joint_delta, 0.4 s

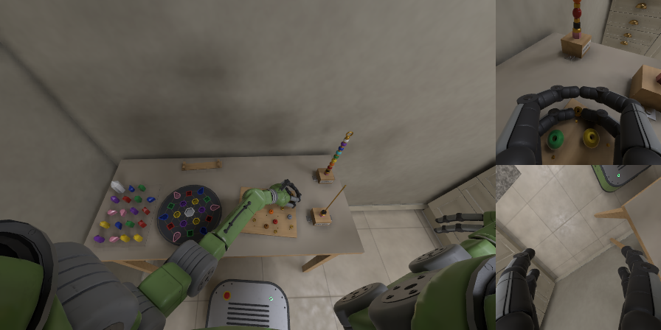R joints 63 5 76 28 125 141 3, 300 -634 219, 0 0 -100, 51 86 0, 126, tips 18 -74 147, 18 74 147, -18 74 147, -18 -74 147. L joints -30 -8 44 38 62 -35 35, 528 -182 29, 44 -72 -53, -85 -52 0, 0, tips 18 8 131, 18 -5 131, -18 -13 131, -18 12 131. Torso joints 774. Base. Camera 105 2 811, 58 4 -81, 6 -100 0

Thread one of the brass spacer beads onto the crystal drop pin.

R501498502500500501499500 L486414637528410454637501t500499500i500502499m500504499r500497499 B500500500
